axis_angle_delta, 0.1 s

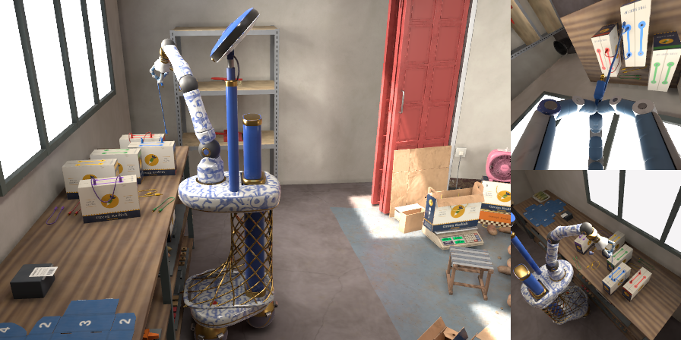R 352 -435 575, 34 -48 -81, 71 69 -11, 2, tips 0 -7 134, 7 6 134, -8 5 130. Base. Camera -35 2240 1039, -6 -93 -36, -100 7 -1

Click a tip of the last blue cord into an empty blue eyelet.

position: 0.0 0.0 0.0; gripper: 0.0; thumb: 0.0 0.4 -0.3; index: -0.6 -0.5 -0.4; middle: 0.0 0.0 0.0
base: 0.0 0.0 0.0
